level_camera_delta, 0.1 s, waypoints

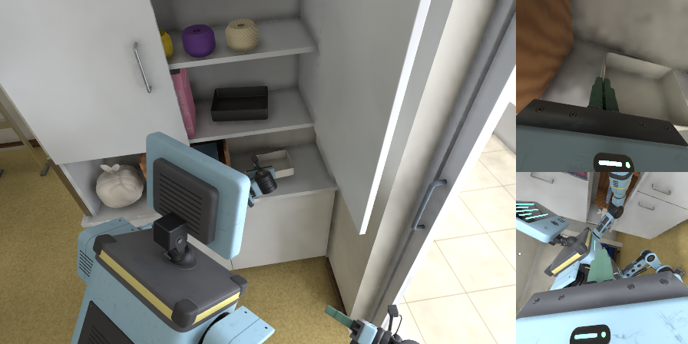R 135 895 365, -79 5 61, 32 88 34, 0. L -70 1030 1056, -20 47 86, 97 0 22, 2. Camera 1108, -5 70 71, 100 6 0

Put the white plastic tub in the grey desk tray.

R500500500500500498501 L507455410500522500498
